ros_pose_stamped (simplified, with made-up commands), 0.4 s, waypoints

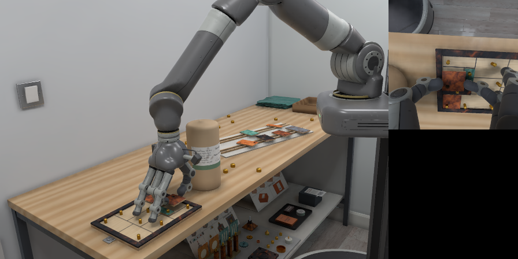R 571 304 33, 0 0 -100, 45 89 0, 42, tips 0 -33 158, 30 110 168, 0 32 160, -30 110 168. Base. Camera 268 1203 510, 24 -93 -28, -97 -23 -5
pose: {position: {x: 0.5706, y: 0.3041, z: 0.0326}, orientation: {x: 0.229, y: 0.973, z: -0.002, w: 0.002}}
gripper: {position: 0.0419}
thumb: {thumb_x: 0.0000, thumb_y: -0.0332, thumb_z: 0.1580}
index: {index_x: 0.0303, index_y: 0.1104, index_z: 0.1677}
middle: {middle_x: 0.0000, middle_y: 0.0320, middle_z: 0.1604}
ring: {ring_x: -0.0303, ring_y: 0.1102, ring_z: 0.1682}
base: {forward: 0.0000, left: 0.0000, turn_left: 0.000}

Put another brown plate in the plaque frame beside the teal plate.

pose: {position: {x: 0.5695, y: 0.3040, z: 0.0273}, orientation: {x: 0.226, y: 0.974, z: 0.004, w: 0.000}}
gripper: {position: 0.0269}
thumb: {thumb_x: 0.0000, thumb_y: -0.0308, thumb_z: 0.1570}
index: {index_x: 0.0303, index_y: 0.1113, index_z: 0.1674}
middle: {middle_x: 0.0000, middle_y: 0.0281, middle_z: 0.1593}
ring: {ring_x: -0.0303, ring_y: 0.1098, ring_z: 0.1684}
